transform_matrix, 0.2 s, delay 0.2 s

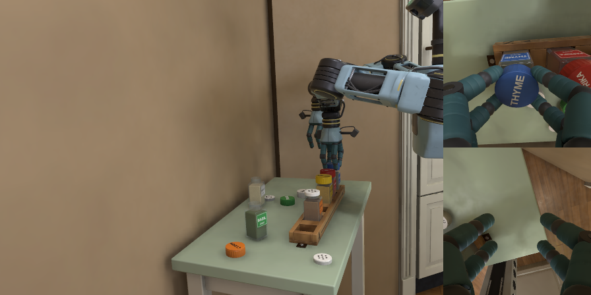R 453 -331 158, -1 1 -100, -33 -94 0, 50, tips 18 -33 131, 19 33 131, -19 33 131, -19 -33 131. L 378 -159 113, 0 0 -100, 8 100 0, 29, tips 19 22 130, 19 -23 130, -19 -23 130, -19 22 130. Base. Camera 135 1168 420, 45 -88 -17, -90 -44 -7
right matrix: 0.944 -0.331 -0.006 0.453 -0.331 -0.944 0.006 -0.331 -0.008 -0.003 -1.000 0.158; gripper: 0.050; thumb: 0.018 -0.033 0.131; index: 0.019 0.033 0.131; middle: -0.019 0.033 0.131; ring: -0.019 -0.033 0.131
left matrix: -0.997 0.082 -0.003 0.378 0.082 0.997 0.002 -0.159 0.003 0.002 -1.000 0.113; gripper: 0.029; thumb: 0.019 0.022 0.130; index: 0.019 -0.023 0.130; middle: -0.019 -0.023 0.130; ring: -0.019 0.022 0.130
base: 0.000 0.000 0.000

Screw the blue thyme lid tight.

right matrix: 0.944 -0.331 -0.006 0.453 -0.331 -0.944 0.006 -0.331 -0.008 -0.004 -1.000 0.158; gripper: 0.049; ring: -0.019 -0.032 0.131
left matrix: -0.997 0.083 -0.002 0.378 0.083 0.997 0.001 -0.159 0.003 0.001 -1.000 0.110; gripper: 0.014; thumb: 0.018 0.010 0.127; index: 0.019 0.000 0.121; middle: -0.019 -0.001 0.122; ring: -0.019 -0.001 0.121
